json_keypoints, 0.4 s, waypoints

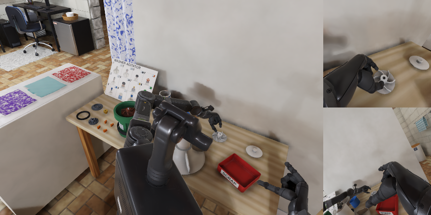R 435 -87 346, 0 98 -20, 96 6 28, 72, tips 15 -12 123, 15 106 124, 6 44 74, -10 40 67, -21 39 60. L 617 411 63, 25 -54 -81, -91 -41 0, 23, tips 15 -20 124, 15 -73 125, 6 -44 74, -10 -40 66, -22 -39 60. Base. Camera -79 -314 928, 31 73 -61, 92 -38 2
{"right": {"points": [435.5, -204.2, 370.2, 391.2, -89.6, 332.9, 479.2, -83.9, 358.9], "thumb": [15.1, -12.3, 123.0], "index": [15.3, 105.6, 123.8], "middle": [6.0, 43.8, 74.3], "ring": [-10.0, 40.0, 66.6], "little": [-21.0, 38.7, 59.7]}, "left": {"points": [587.7, 474.9, 159.8, 597.5, 401.7, 62.8, 636.9, 419.5, 63.0], "thumb": [14.9, -20.2, 124.1], "index": [15.2, -73.3, 125.0], "middle": [6.3, -43.6, 74.0], "ring": [-10.2, -40.1, 65.9], "little": [-21.7, -38.7, 59.5]}, "base": [0.0, 0.0, 0.000]}

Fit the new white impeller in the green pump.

{"right": {"points": [435.9, -204.3, 370.0, 391.7, -89.6, 332.7, 479.4, -84.0, 358.8], "thumb": [14.9, -12.0, 123.1], "index": [15.6, 105.7, 124.2], "middle": [6.0, 43.8, 74.2], "ring": [-10.1, 40.2, 66.4], "little": [-20.7, 38.6, 59.8]}, "left": {"points": [594.2, 454.0, 123.5, 604.0, 380.8, 26.5, 643.6, 398.7, 26.7], "thumb": [15.0, -20.0, 124.1], "index": [15.2, -73.1, 124.9], "middle": [6.3, -43.0, 73.6], "ring": [-10.3, -40.0, 65.8], "little": [-21.4, -38.7, 59.6]}, "base": [-0.1, -0.1, 0.000]}
